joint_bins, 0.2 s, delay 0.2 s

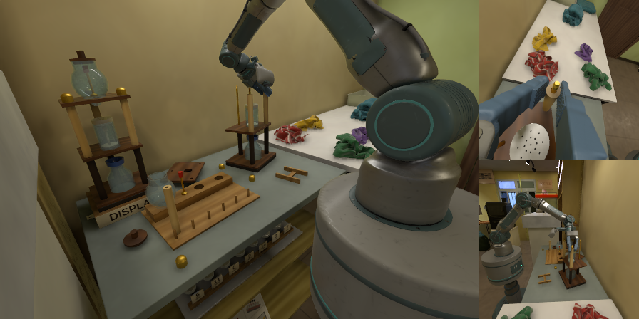R joints -14 38 83 -55 68 -68, 696 -26 321, 24 -72 -65, -95 -31 0, 19. Torso joints 197. Base. Camera -227 411 453, 87 -27 -41, -32 -95 -6

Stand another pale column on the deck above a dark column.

128 128 128 128 128 128 95 128 128 128 128
